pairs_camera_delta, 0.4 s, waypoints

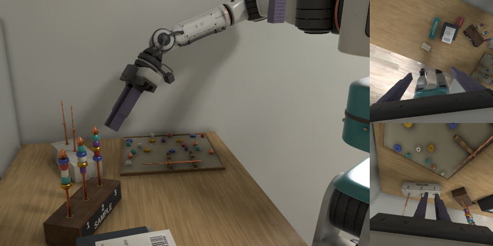R -188 4 937, -48 86 -13, 55 19 -81, 22. L 162 -122 404, 0 95 32, -66 -24 71, 128. Base. Camera 416, 0 -95 -32

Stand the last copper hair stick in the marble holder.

R: position x=+71 y=+1 z=-13 rotation rx=+10.2 ry=+13.9 rz=-19.0 | L: position x=+0 y=+0 z=+0 rotation rx=+0.0 ry=+0.0 rz=+0.1 | base forward=+0 left=+0 turn_left=+0.0
